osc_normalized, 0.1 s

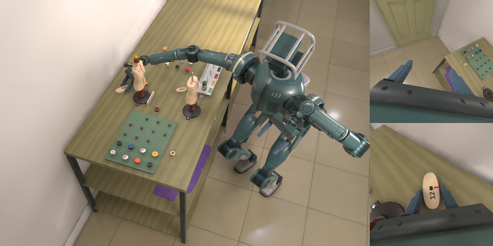R 524 -733 17, 73 -8 -68, -11 -99 0, 46. L 433 258 397, 72 -13 -68, -17 -98 0, 91. Base. Camera 1240 679 1585, -41 -48 -78, -76 65 0

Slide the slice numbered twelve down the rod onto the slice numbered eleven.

[0.024, -0.005, 0.001, 0.001, -0.001, -0.022, 0.15, 0.000, 0.000, 0.000, 0.000, 0.000, 0.000, -0.66, 0.000, 0.000, 0.000]
